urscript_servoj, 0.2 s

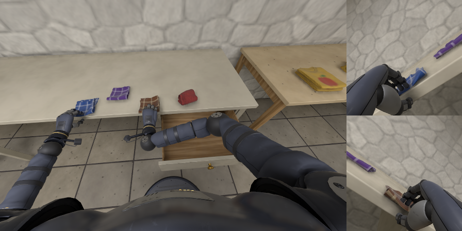R joints 55 0 -107 84 -27 -92 108, 543 103 800, 73 1 -69, 69 0 73, 23, tips 15 28 124, 21 66 126, 4 67 125, -12 66 121, -28 67 109. L joints -15 46 7 89 -14 7 60, 544 492 801, 72 -1 -69, -69 0 -72, 22, tips 16 -29 124, 21 -65 126, 4 -67 125, -12 -65 122, -28 -67 109. Torso joints 654. Base. Head -5 55. Camera 122 -6 1354, 57 -5 -82, -9 -100 0
servoj([0.9646, -0.0016, -1.8698, 1.4629, -0.4746, -1.6134, 1.8874]) # right
rq_move(193) # right
set_thumb([0.015, 0.028, 0.124]) # right
set_index([0.021, 0.066, 0.126]) # right
set_middle([0.004, 0.067, 0.125]) # right
set_ring([-0.012, 0.066, 0.121]) # right
set_little([-0.028, 0.067, 0.109]) # right
servoj([-0.2540, 0.7942, 0.1268, 1.5519, -0.2357, 0.1212, 1.0417]) # left
rq_move(195) # left
set_thumb([0.016, -0.029, 0.124]) # left
set_index([0.021, -0.065, 0.126]) # left
set_middle([0.004, -0.067, 0.125]) # left
set_ring([-0.012, -0.065, 0.122]) # left
set_little([-0.028, -0.067, 0.109]) # left
set_torso([0.654])
set_base([0.000, 0.000, 0.0000])
set_head([-0.0875, 0.9592])

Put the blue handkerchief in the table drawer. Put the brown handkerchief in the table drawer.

servoj([0.9645, -0.0191, -1.9215, 1.4313, -0.5340, -1.6507, 1.9268]) # right
rq_move(212) # right
set_thumb([0.015, 0.031, 0.124]) # right
set_index([0.021, 0.062, 0.125]) # right
set_middle([0.004, 0.063, 0.125]) # right
set_ring([-0.013, 0.063, 0.121]) # right
set_little([-0.028, 0.065, 0.109]) # right
servoj([-0.2438, 0.6913, 0.1963, 1.5236, -0.2671, 0.2167, 0.9765]) # left
rq_move(211) # left
set_thumb([0.015, -0.031, 0.124]) # left
set_index([0.021, -0.062, 0.125]) # left
set_middle([0.004, -0.064, 0.125]) # left
set_ring([-0.012, -0.061, 0.122]) # left
set_little([-0.028, -0.063, 0.109]) # left
set_torso([0.652])
set_base([0.000, 0.000, -0.0001])
